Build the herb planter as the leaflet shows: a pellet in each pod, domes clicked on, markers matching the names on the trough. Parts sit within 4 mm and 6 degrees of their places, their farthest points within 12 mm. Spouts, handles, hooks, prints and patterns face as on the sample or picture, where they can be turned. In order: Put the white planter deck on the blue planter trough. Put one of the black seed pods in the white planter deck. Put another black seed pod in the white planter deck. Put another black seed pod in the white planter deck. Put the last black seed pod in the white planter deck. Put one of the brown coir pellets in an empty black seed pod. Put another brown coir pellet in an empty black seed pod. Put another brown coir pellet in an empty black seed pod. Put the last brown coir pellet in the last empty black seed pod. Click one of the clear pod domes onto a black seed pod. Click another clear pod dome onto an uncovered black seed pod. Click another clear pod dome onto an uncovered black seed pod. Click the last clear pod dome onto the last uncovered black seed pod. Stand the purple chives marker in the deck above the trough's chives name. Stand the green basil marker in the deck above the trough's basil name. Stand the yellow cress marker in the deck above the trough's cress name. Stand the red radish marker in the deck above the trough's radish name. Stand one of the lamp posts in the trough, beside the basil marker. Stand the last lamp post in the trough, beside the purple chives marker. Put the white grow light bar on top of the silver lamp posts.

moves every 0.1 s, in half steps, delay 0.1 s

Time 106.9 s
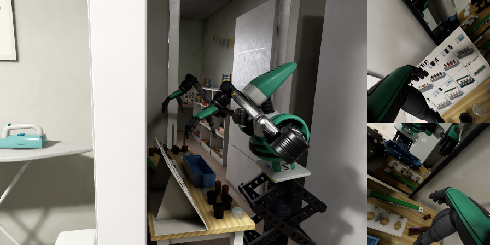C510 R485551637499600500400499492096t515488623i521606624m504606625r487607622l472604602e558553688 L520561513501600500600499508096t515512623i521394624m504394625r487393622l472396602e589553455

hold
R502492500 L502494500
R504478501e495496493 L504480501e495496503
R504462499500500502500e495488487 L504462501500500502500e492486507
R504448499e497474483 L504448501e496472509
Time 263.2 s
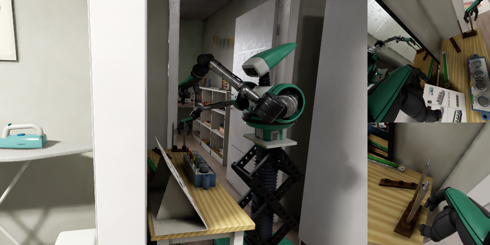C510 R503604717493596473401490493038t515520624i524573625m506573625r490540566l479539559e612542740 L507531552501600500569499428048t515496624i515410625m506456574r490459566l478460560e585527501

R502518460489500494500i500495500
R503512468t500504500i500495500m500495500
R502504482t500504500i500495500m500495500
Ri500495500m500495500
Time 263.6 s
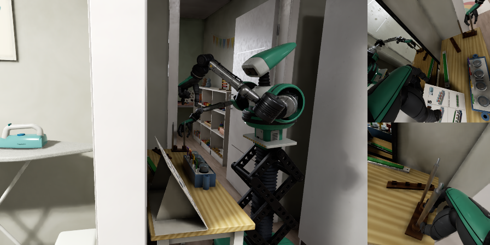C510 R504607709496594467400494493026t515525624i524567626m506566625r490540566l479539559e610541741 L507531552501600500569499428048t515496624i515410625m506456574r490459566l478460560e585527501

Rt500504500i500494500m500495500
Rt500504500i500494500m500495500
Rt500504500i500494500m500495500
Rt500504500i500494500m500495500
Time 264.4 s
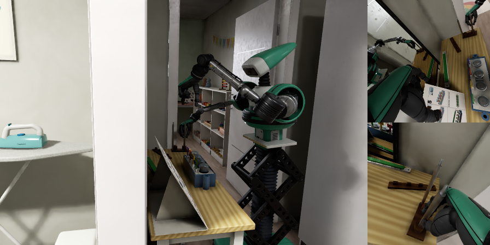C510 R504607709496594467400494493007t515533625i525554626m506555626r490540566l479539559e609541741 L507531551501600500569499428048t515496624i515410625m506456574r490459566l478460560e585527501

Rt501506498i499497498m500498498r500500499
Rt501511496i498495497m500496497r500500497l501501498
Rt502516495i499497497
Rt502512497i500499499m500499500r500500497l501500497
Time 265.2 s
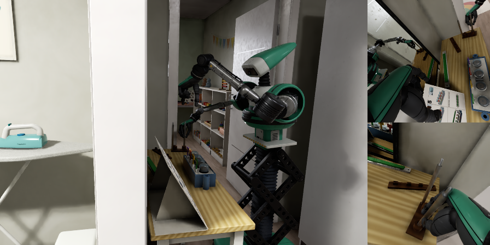C510 R504607709496594467400494493005t516534624i524554626m506556625r490540561l479539555e609541741 L507531552501600500569499428048t515496624i515410625m506456574r490459566l478460560e585527501

Rr500501497l500501498
Rt500508498l500501498
Rr500501498l500501498
Rt500509498i499495498r500501498l500501498
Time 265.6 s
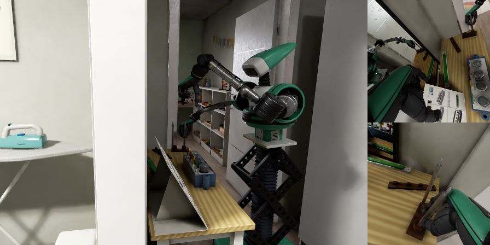C510 R504607709496594467400494493005t515534624i523553626m506555625r490541558l479540553e609541741 L507531552501600500569499428048t515496624i515410625m506456574r490459566l478460560e585527501

hold
Rt500509497l500501499
R500492500t500510497m500495498r499501499
R500468500
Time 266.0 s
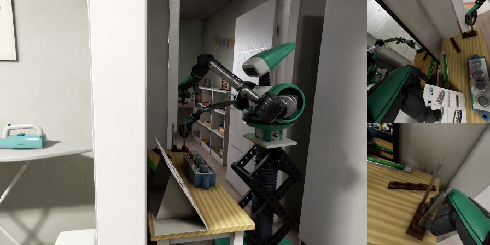C510 R503606709496594467400494493005t515534624i524553626m506556625r490542556l478541551e610541741 L507531552501600500569499428048t515496624i515410625m506456574r490459566l478460560e585527501

R499442496e511500498
R496428481500502498500e504500499
R494428462i499494498
R490438432500502498500t501510497r500501500
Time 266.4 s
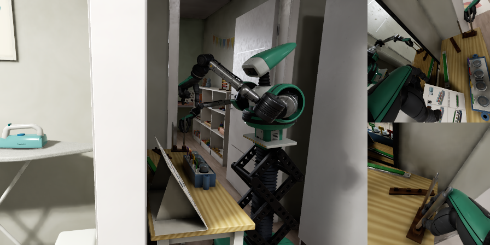C510 R503593706496595468400494494005t515535624i524553626m506556625r490542556l478542551e611540741 L507531552501600500569499428048t515496624i515410625m506456574r490459566l478460560e585527501

R489450408
R490458394500502498500e454486507
R492464390501502496500e440490504
R495468389e432488502
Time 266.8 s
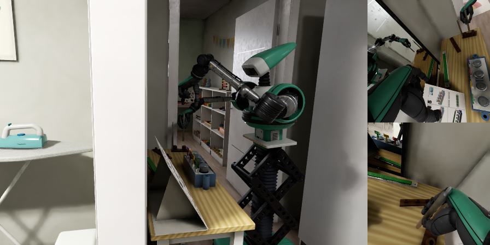C510 R501583682498595468400496496005t515535624i524553626m506556625r490543556l478542551e602537742 L507531551501600500569499428048t515496624i515410625m506456574r490459566l478460560e585527501

R497470389498502498500
R501474390498504498500
R503474388498504498500
R505478387500504498500
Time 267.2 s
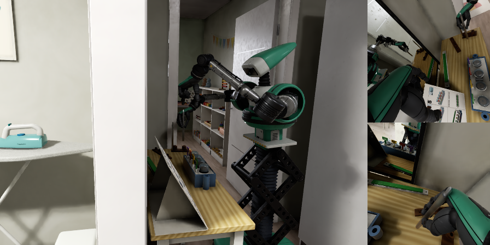C510 R501578659499595468400498498005t515535624i524553626m506556625r490543556l478542551e585532741 L507531552501600500569499428048t515496624i515410625m506456574r490459566l478460560e585527501

R507478387500504498500
R509480388
R513482388498502498500e395458447
R515482389499504496500e397454434
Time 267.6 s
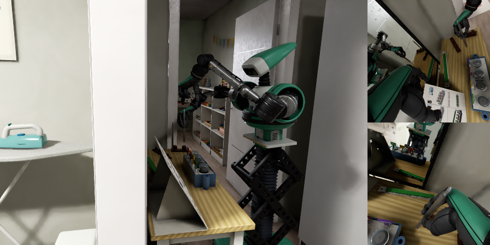C510 R503574636499595468400499500005t515535624i524553626m506556625r490543556l478542551e563525732 L507531552501600500569499428048t515496624i515410625m506456574r490459566l478460560e585527501

R515482391e402452420
R519488390500502498500
R521490388500502498500
R523490388500504498500
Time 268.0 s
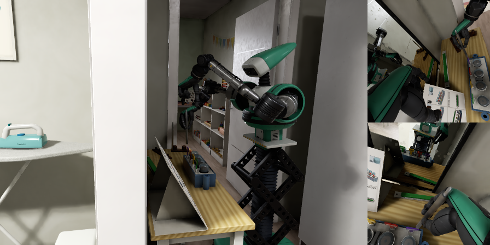C510 R506572615500595468400501502005t515535624i524553626m506556625r490543556l478542551e543516715 L507531551501600500569499428048t515496624i515410625m506456574r490459566l478460560e585527501

R525492389e435472390
R527496389500502498500e446476387
R529498390500502498500e457480383
R533502390500504498500e466490378
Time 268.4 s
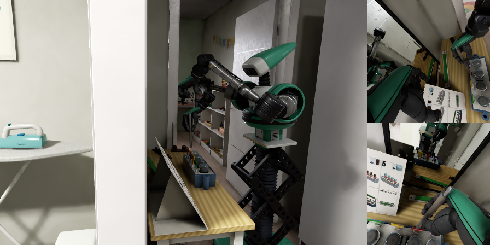C510 R512571592501595469400503504005t515535624i524553626m506556625r490543556l478542551e532511691 L507531552501600500569499428048t515496624i515410625m506456574r490459566l478460560e585527501

R535504391e476496379
R539508394498502498500e486504383
R540516396498502498500e496508385
R542524398498502498500e503516388
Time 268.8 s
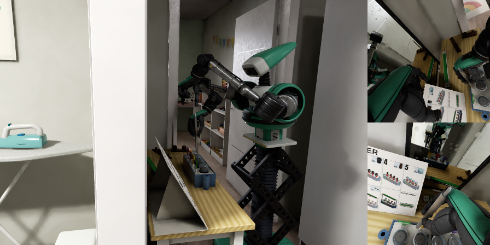C510 R520573570502595469400505506005t515535624i524553626m506556625r490543556l478542551e528511666 L507531551501600500569499428048t515496624i515410625m506456574r490459566l478460560e585527501

R541534402500502498500e511522388
R542546409e517526397
R538562424498502500500e518542412
R526564452498502500500e510566445
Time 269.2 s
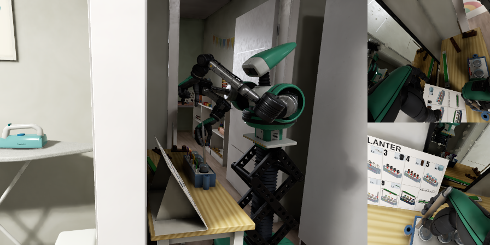C510 R528583551503595469400506508005t515535624i524553626m506556625r490543556l478542551e531517644 L507531551501600500569499428048t515496624i515410625m506456574r490459566l478460560e585527501

R513556478e501574478
R503534495e500556492
R500510500498502500500e500528500
hold
